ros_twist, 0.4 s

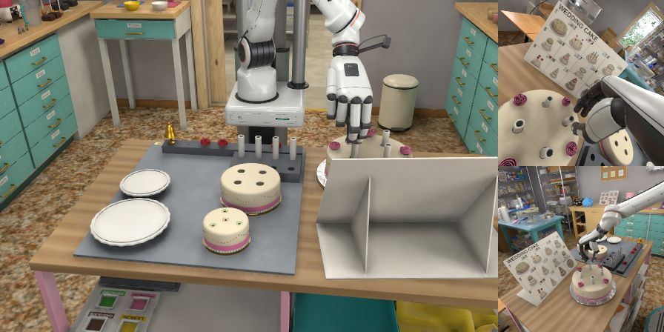R 648 312 161, 0 -2 -100, 99 13 0, 22, tips 21 44 176, 34 88 178, 9 88 178, -14 57 93, -30 55 85. Base. Camera 1763 181 694, -86 -11 -50, -12 99 -2

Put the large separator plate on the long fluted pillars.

twist: {linear: {x: 0.084, y: -0.179, z: 0.001}, angular: {x: 0.01, y: 0.01, z: -0.17}}
gripper: {position: 0.022}
thumb: {thumb_x: 0.000, thumb_y: 0.000, thumb_z: 0.000}
index: {index_x: 0.000, index_y: 0.000, index_z: 0.000}
middle: {middle_x: 0.000, middle_y: 0.000, middle_z: 0.000}
ring: {ring_x: 0.000, ring_y: 0.000, ring_z: 0.000}
little: {little_x: 0.000, little_y: 0.000, little_z: 0.000}
cmd_vel: {linear: {x: 0.000, y: 0.000}, angular: {z: 0.000}}
